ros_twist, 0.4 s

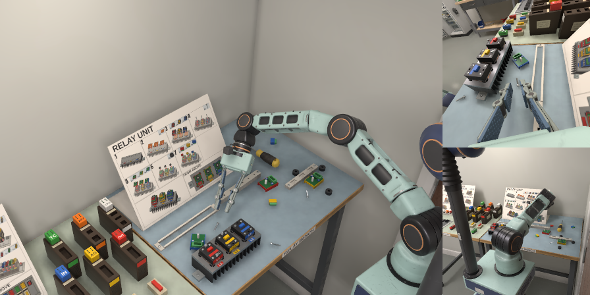R 586 231 59, -37 67 -64, 87 49 0, 22. Base. Camera -357 1046 1382, 58 -49 -65, -62 -78 4

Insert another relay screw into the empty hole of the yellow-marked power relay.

twist: {linear: {x: -0.001, y: 0.009, z: -0.009}, angular: {x: 0.00, y: 0.00, z: -0.01}}
gripper: {position: 0.022}
cmd_vel: {linear: {x: 0.000, y: 0.000}, angular: {z: 0.000}}
